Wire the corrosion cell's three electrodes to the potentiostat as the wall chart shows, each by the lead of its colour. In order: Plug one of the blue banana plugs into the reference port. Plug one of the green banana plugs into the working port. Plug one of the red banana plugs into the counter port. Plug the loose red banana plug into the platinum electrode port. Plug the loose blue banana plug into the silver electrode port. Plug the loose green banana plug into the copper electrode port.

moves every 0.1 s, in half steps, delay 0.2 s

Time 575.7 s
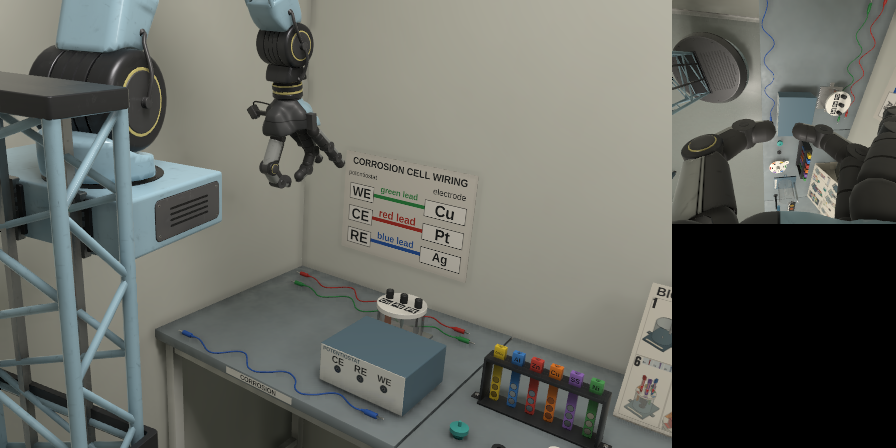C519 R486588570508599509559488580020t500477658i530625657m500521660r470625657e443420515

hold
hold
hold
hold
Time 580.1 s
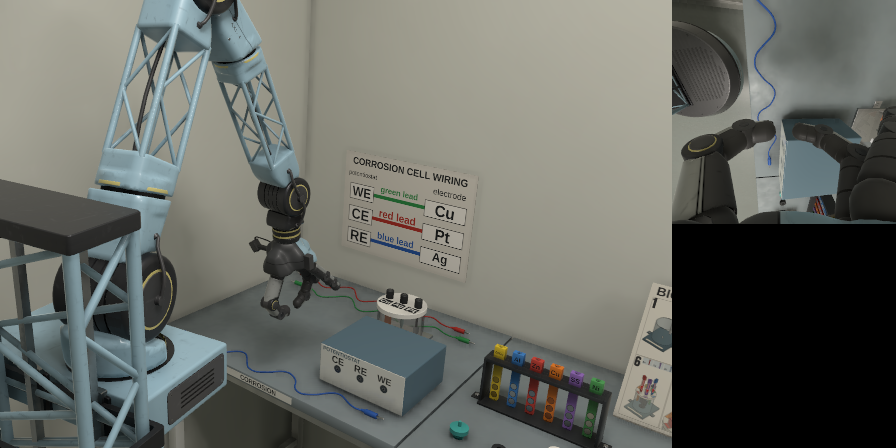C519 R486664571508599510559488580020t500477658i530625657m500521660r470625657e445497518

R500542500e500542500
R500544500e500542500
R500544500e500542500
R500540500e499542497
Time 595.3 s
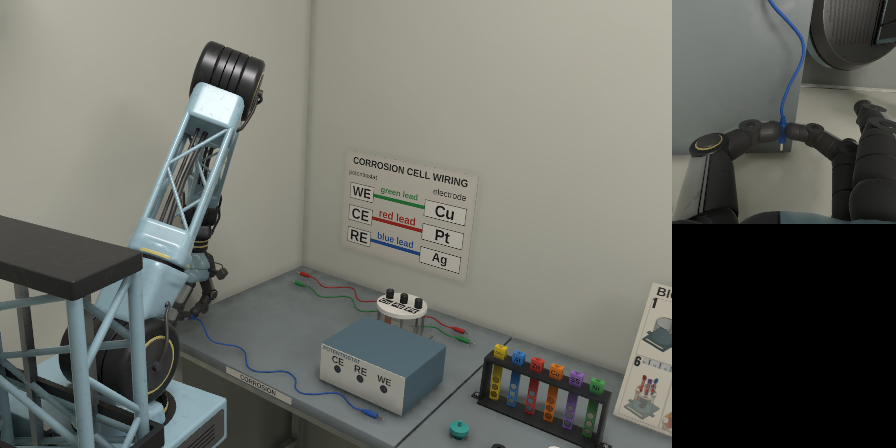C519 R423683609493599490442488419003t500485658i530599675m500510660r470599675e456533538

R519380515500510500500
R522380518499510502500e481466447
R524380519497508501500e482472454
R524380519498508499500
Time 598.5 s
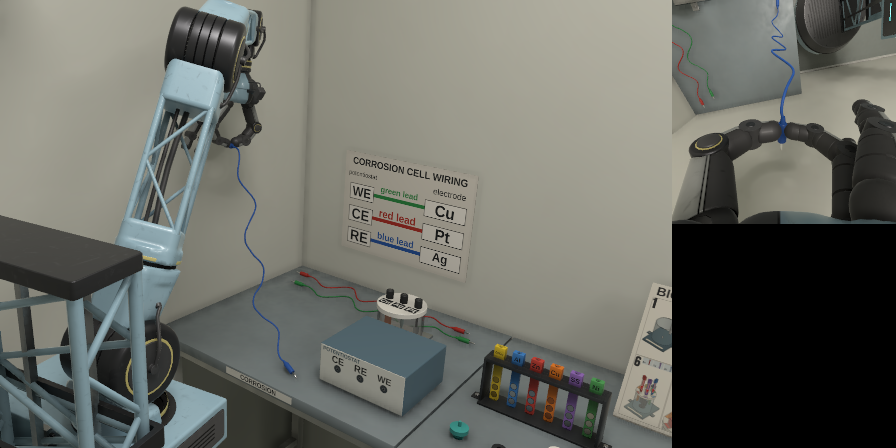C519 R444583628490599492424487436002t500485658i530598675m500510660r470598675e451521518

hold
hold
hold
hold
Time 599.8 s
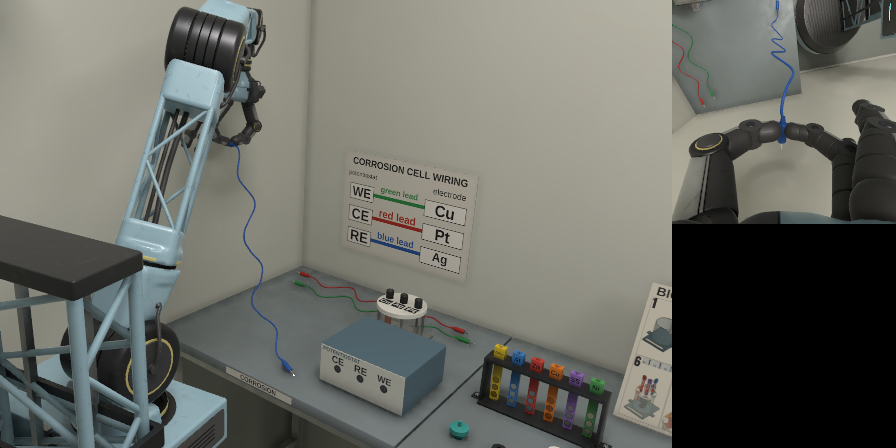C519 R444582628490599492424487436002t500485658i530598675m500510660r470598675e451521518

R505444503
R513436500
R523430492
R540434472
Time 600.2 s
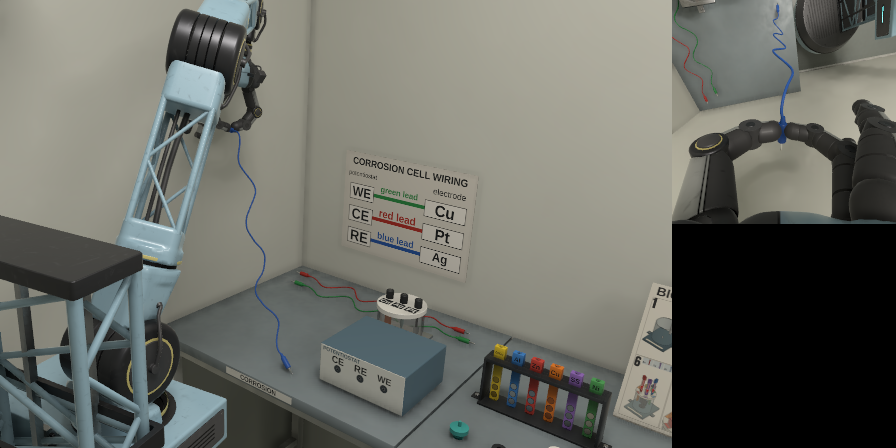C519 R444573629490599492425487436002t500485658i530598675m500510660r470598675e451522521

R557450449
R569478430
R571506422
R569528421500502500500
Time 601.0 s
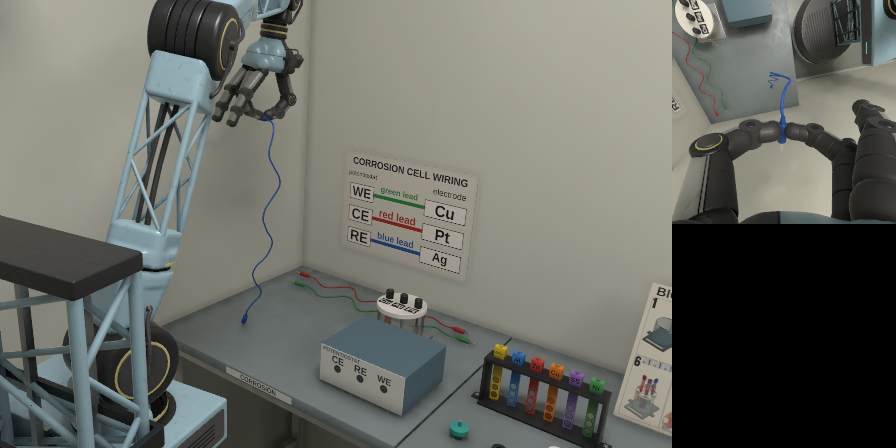C519 R467564607489599492424487437002t500485658i530598675m500510660r470598675e449514501

R555562427499528515500
R553566426499530515500
R550568427497530514500
R549572429497530514500e487496482
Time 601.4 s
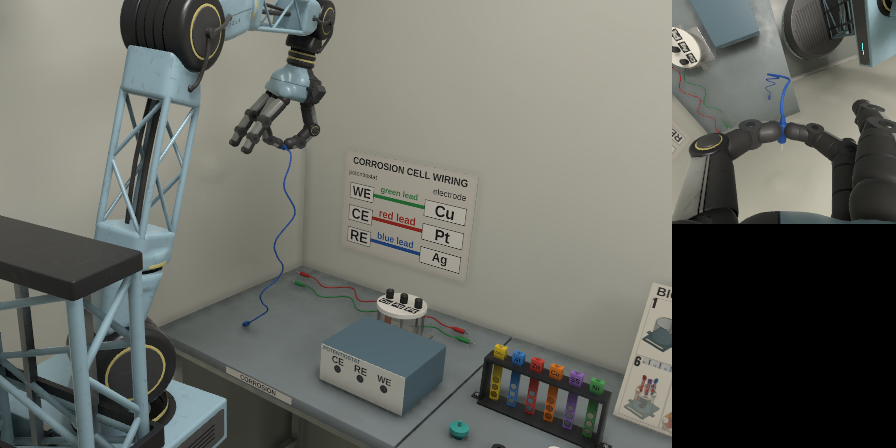C519 R479577590480598495416480450002t500485658i530598675m500510660r470598675e444511489

R548574431499530515500e490496488
R543576432499528515500e497498489
R543578432500530513500e505500491
R542582434500530513500e511502497
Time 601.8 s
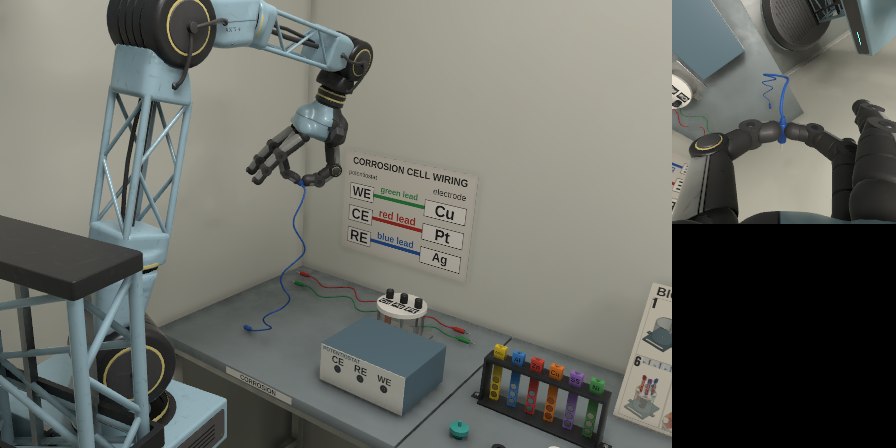C519 R490594573466594501409468473002t500485658i530598675m500510660r470598675e442510484

R539582435499530515500e517502502
R537586438499530515500e525504509
R537588440497528514500
R533592443497528514500
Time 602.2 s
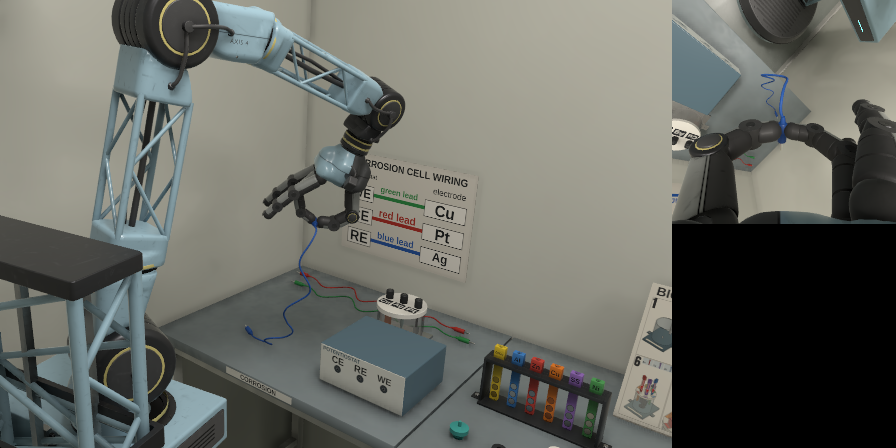C519 R498610561458590508409459491002t500485658i530598675m500510660r470598675e444510483

R532592445500530513500e541512517
R528594447500530513500e544514524
R526596451498530512500e552518530
R526600455497530514500e562522533
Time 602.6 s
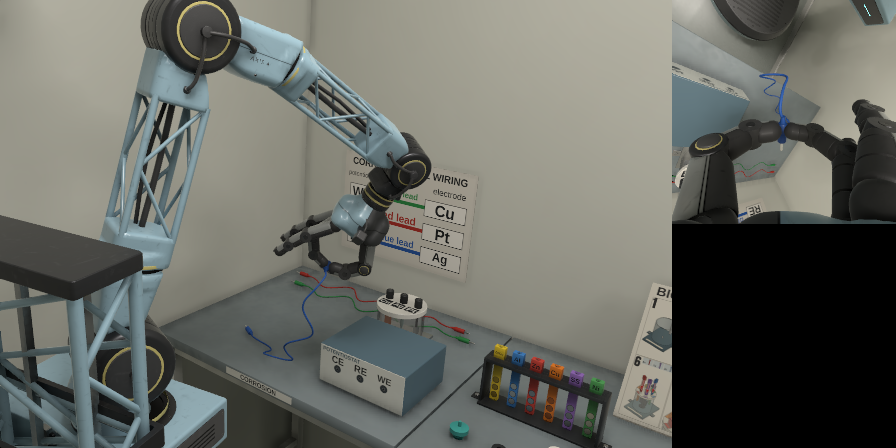C519 R506632547450584519416447513002t500485658i530598675m500510660r470598675e455513488

R523602458499530515500e568530539
R520604463500530513500e574536540
R519606469498528512500e578542544
R517606477499526511500e580548550
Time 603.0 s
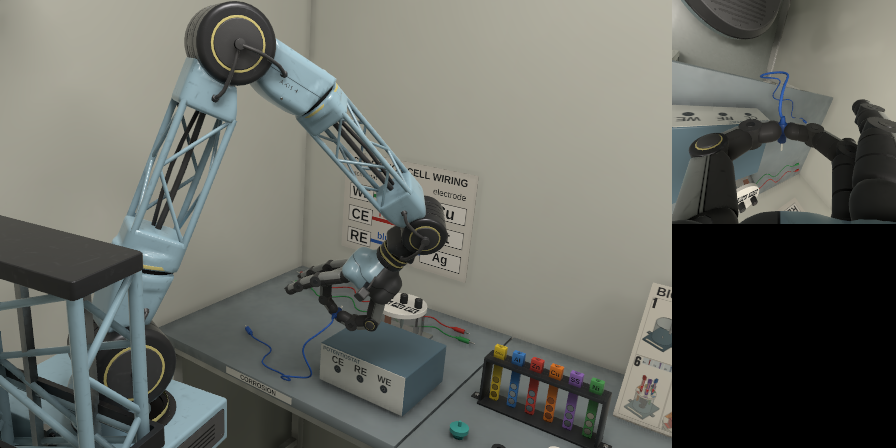C519 R510651539446579529426439529002t500485658i530598675m500510660r470598675e466517494

R516604483500522509500e578556553
R512596490499514506500e572556548
R510588498e563552538
R507566504498502499500e543542534
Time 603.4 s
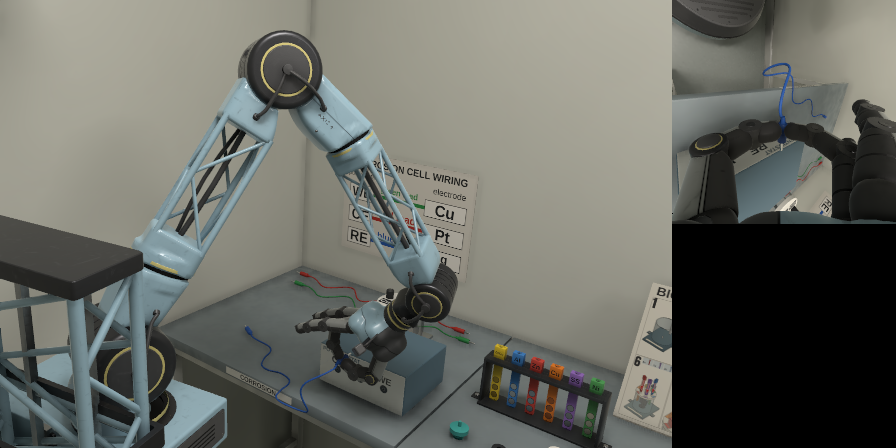C519 R514673534445574539439433542002t500485658i530598675m500510660r470598675e484528504

R507542504e523528528
R503522504e510516515
R501510503e504506505
R500502500
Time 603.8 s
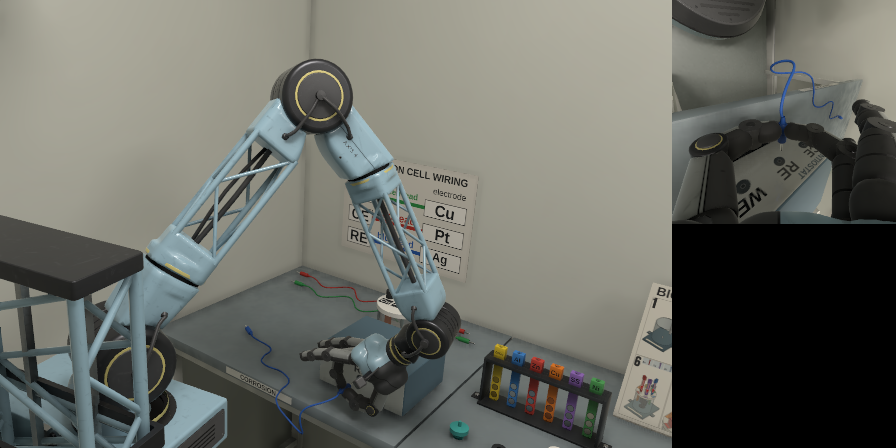C519 R516689534445573540441432544002t500485658i530598675m500510660r470598675e495538513

hold
hold
hold
hold
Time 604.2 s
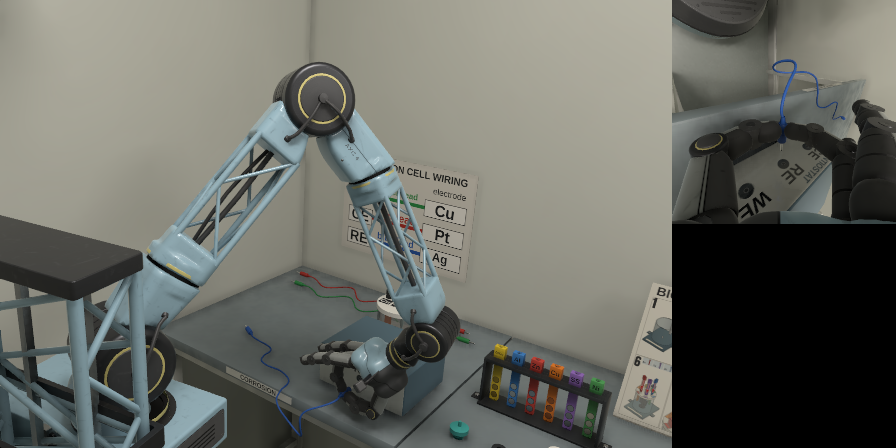C519 R516690534445574540441433545002t500485658i530598675m500510660r470598675e495539513

R507498513
R513494523502500501500
R514496525
R512498520
R509498514
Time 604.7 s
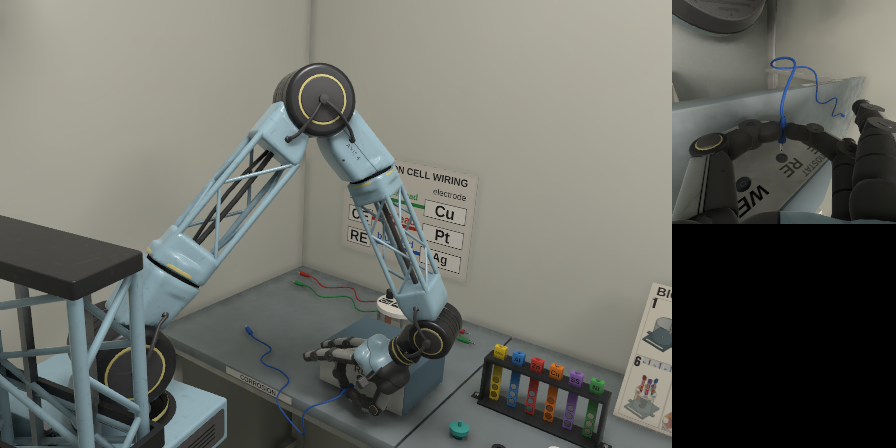C519 R518689538445573540441432544002t500485658i530598675m500510660r470598675e495539514

R507498508500502500500
R506500506
R504500505
R503500504t500519488i500499500m500469476r500499500
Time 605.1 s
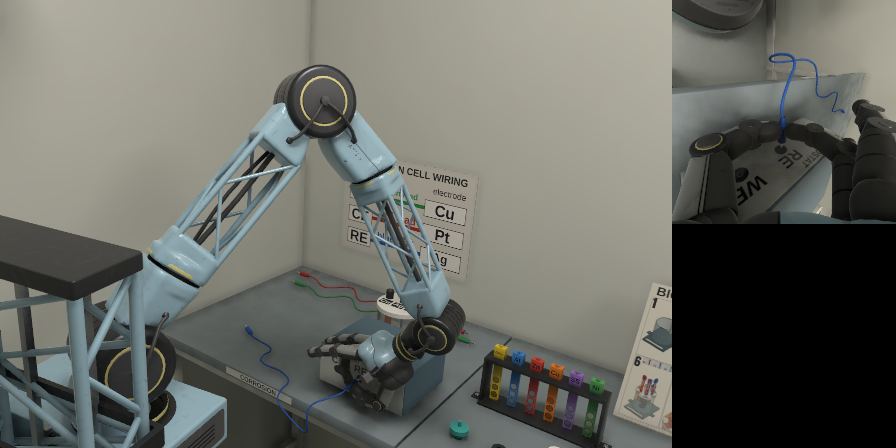C519 R519689540445573540442432545002t500485658i530598675m500510660r470598675e495540514

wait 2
Ri500498501m500469475r500498501
R502500501
R504500505
R507500508
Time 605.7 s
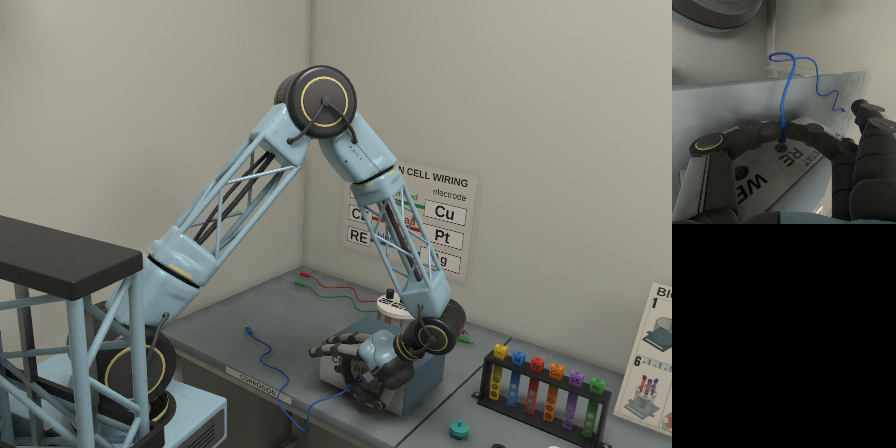C519 R520689541445573541442432545002t500485658i530596676m500510660r470596676e496540514

R507500508
R507500508
R505500507
R507500508
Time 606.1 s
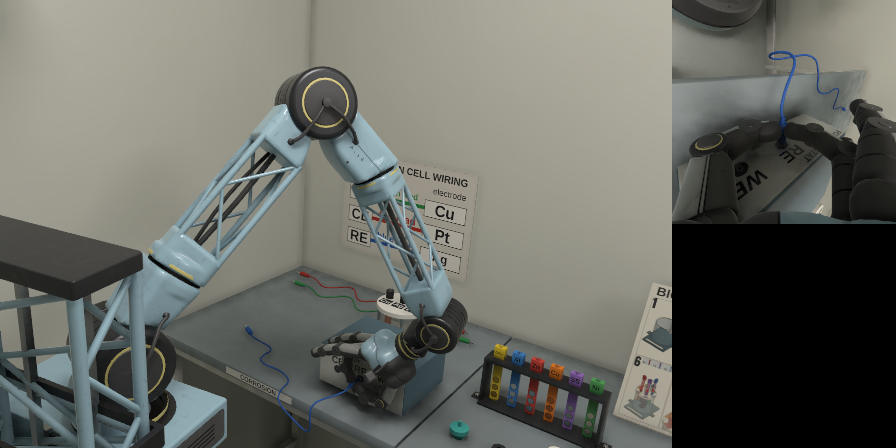C519 R521689542445573540442432544002t500485658i530595677m500510660r470595677e496540515

R507498508
R507498508
R507500508
R507500508e499504511
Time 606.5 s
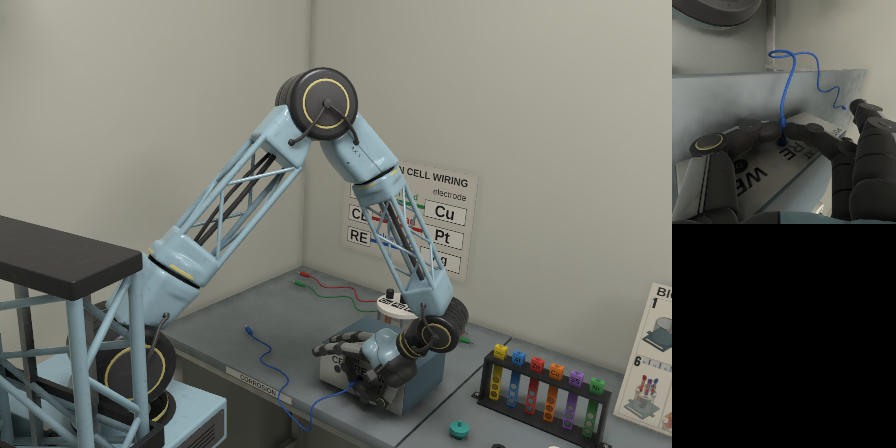C519 R521689543445573540442432545002t500485658i530595677m500510660r470595677e496541515

R507498508
hold
hold
R504498505
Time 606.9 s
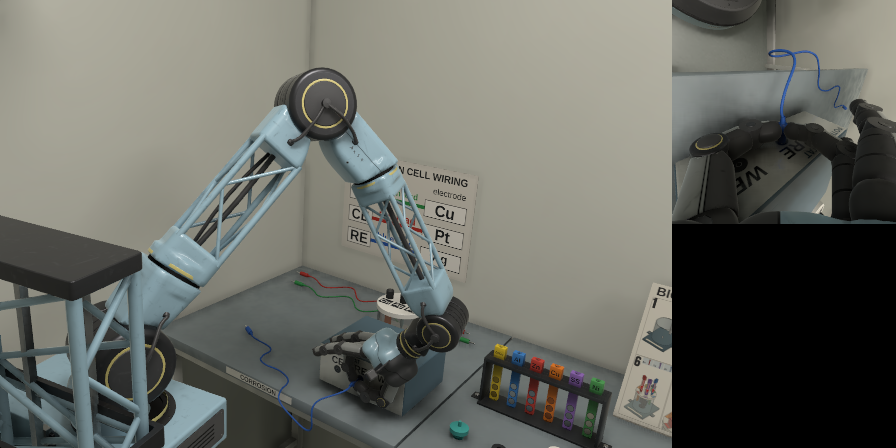C519 R521689543446573541442432545002t500485658i530595677m500510660r470595677e496541516

R500498500t500515491m500475482
Rt500505497m500491495
R500500500t500499500m500500501
R500500500m500501500
Rt500499500m500501500
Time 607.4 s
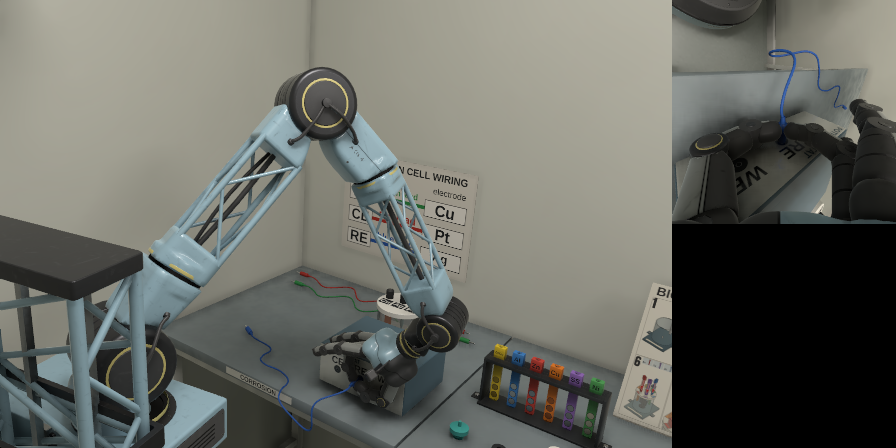C519 R522689543446573541442432545004t500484658i530595677m500511661r470595677e496541516

Rt500499500
Rt500497500m500503500
Rt500493499i500510495m500508499r500510495
Rt500491499i500517491m500511499r500517491
Rt500495500i500521487m500507500r500521487
Rt500499500i500519487m500503500r500519487
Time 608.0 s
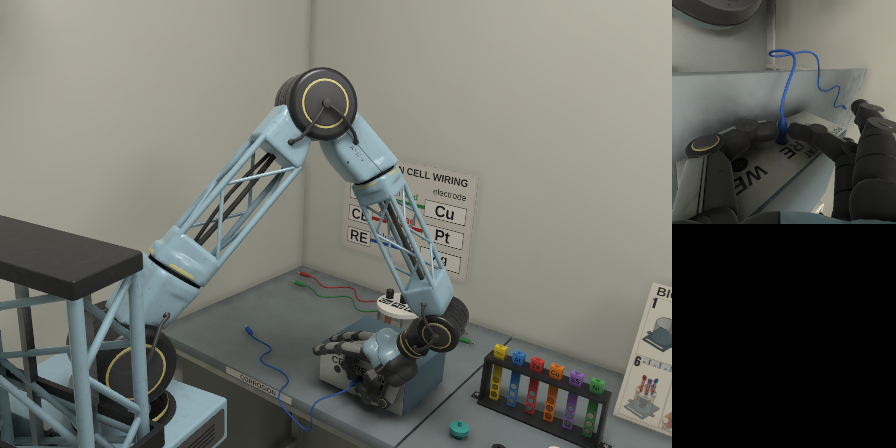C519 R522689543446573541442432545013t500480658i530599675m500516660r470599674e496541516

hold
Ri500508493m500499500r500508493
Ri500504496r500504496
Ri500503497r500503497
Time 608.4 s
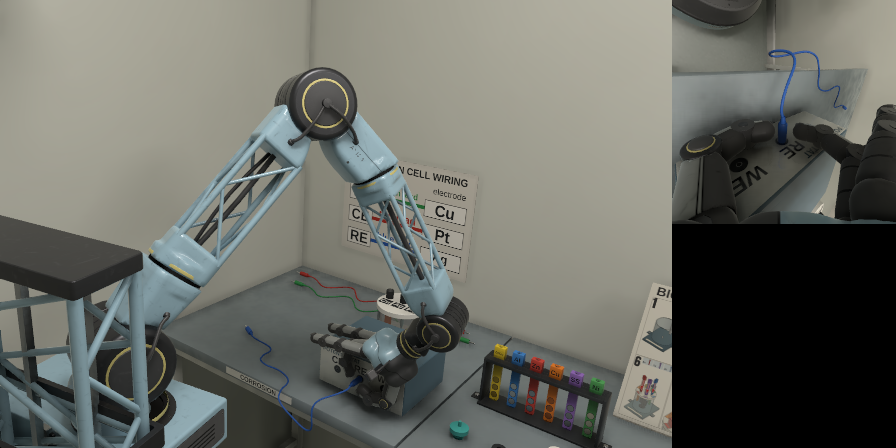C519 R521689543446573541442432545021t500477658i530622660m500521660r470622660e496541516

hold
hold
R500490491i500505496r500505496
R500476479
R501450473
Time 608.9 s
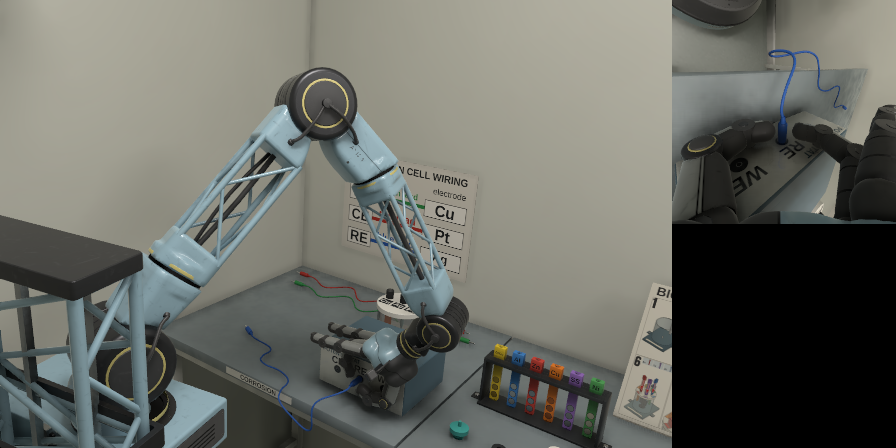C519 R521689543445573540442432545020t500477658i530621660m500520660r470621660e496541516

R501428478498500499500i500501499r500501499
R513408500493506496500
R525402529489510494500t500498500m500502500e426452485
R541418558485514490500t500495500m500506500e436468505
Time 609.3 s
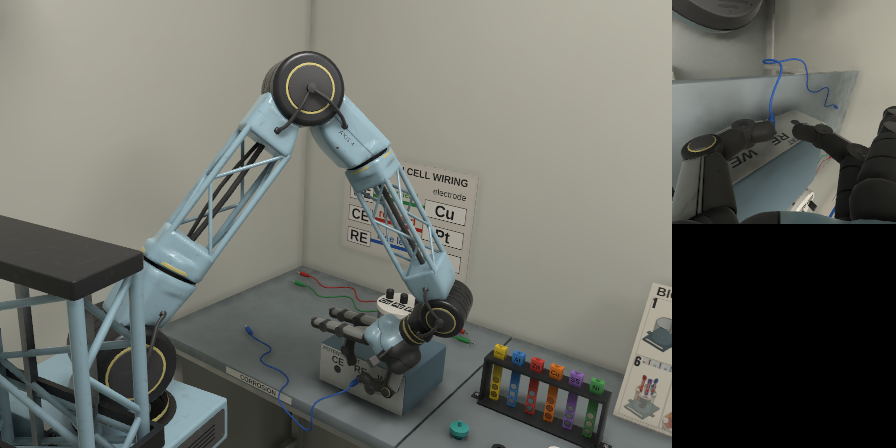C519 R522676539446574540441433546020t500477658i530625657m500520660r470625657e490534511

R556440578482518488500t500493500m500508500e453484520
R567462588482520488500t500494500e473500533
R572480591482520486500e488512544
R574494594482520486500e497522553
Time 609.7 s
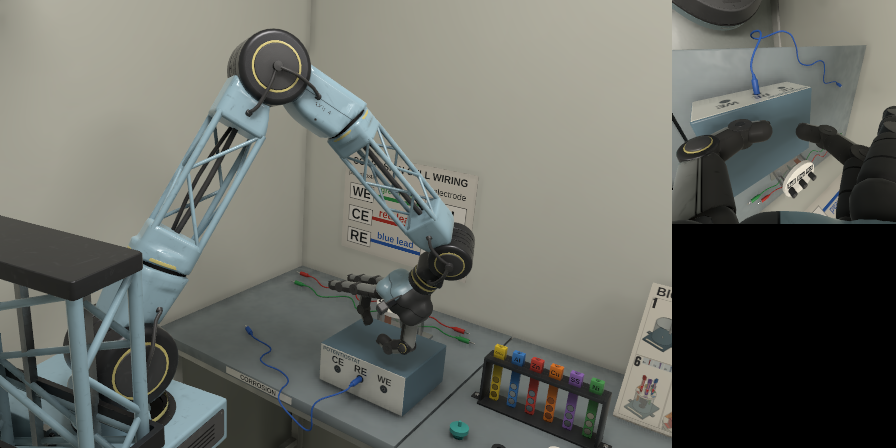C519 R532660551457583536443444560031t500472658i530625657m500526660r470625657e477527511

R575504592481520485500e504530561
R576512591482520483500e508538566
R576518591483520484500e510546571
R574524590483520484500e512556575
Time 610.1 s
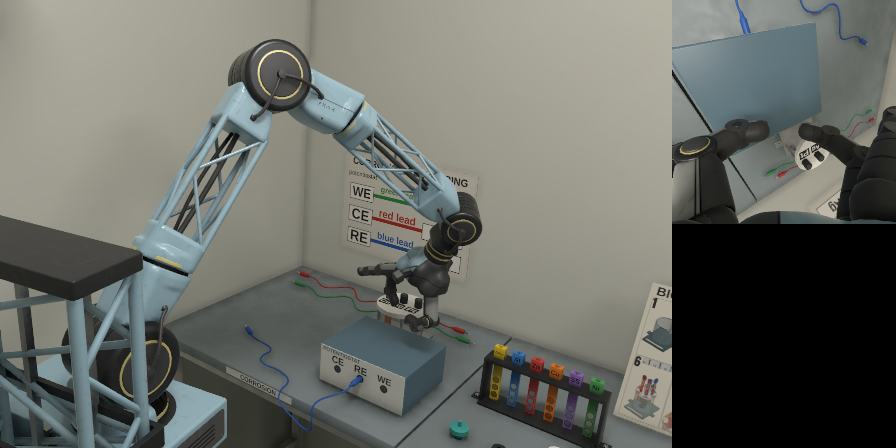C519 R549659570470591529448459575035t500470658i530625657m500528660r470625657e476531522

R576532586482520483500e515562578
R577536584482520483500e516572581
R577540584483520484500e518580580
R572546582483520484500e520588577
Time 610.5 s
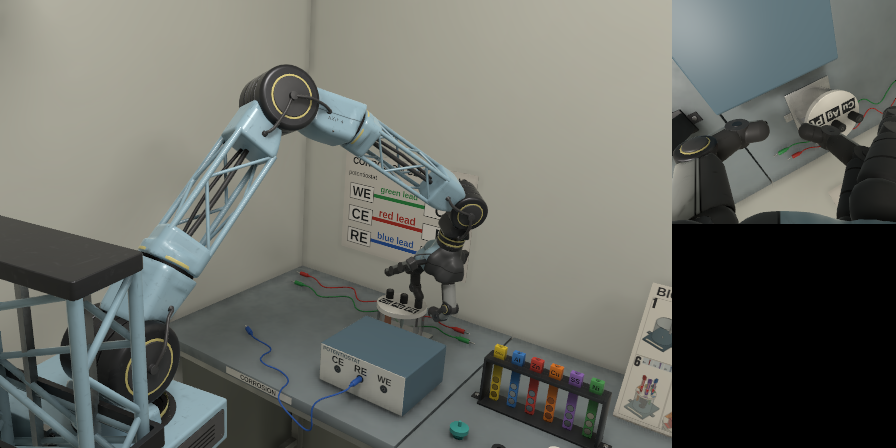C519 R565665589484597519457476587035t500470658i530625657m500528660r470625657e479543538

R570550576483518484500e523596571
R570556573489512487500e536604560
R569562571493508492500
R562564558
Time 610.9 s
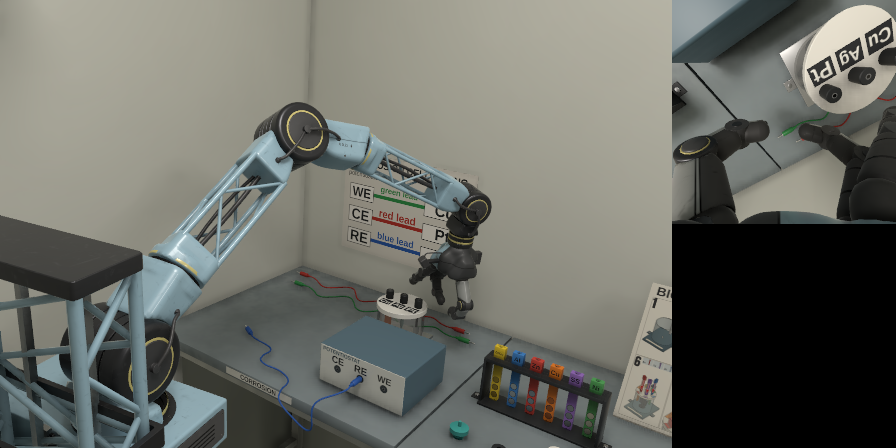C519 R581674606495600508467491594035t500470658i530625657m500528660r470625657e484562554

R550566547
R532554529
R517542516
R507524504
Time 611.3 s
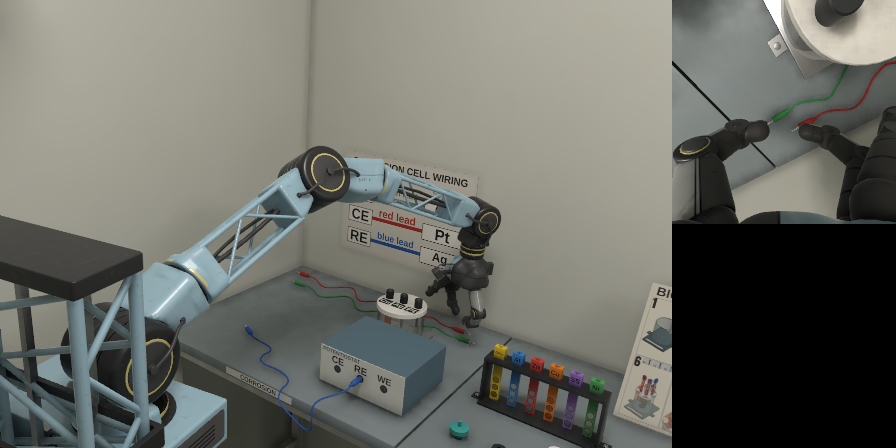C519 R593687617497600505470494595035t500470658i530625657m500529660r470625657e495584561

R502514501
R500506500
R500502500
hold
